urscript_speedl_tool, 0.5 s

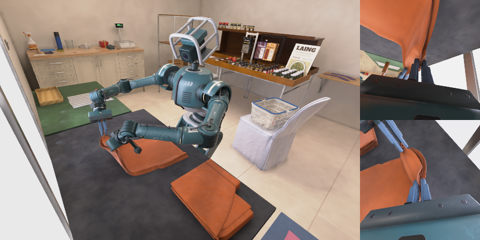R -369 541 748, 28 74 -61, -92 2 -40, 7. L -286 541 646, -54 75 39, -58 2 -82, 8. Base. Camera 1487, 2 51 86, 100 -5 0

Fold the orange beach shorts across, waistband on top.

speedl(in_tool([0.019, -0.073, -0.052, 0.14, 0.07, -0.20]), a=5) # right
rq_move(238) # right
speedl(in_tool([-0.020, -0.073, -0.053, 0.14, -0.08, 0.18]), a=5) # left
rq_move(237) # left
set_base([0.000, 0.000, 0.000])
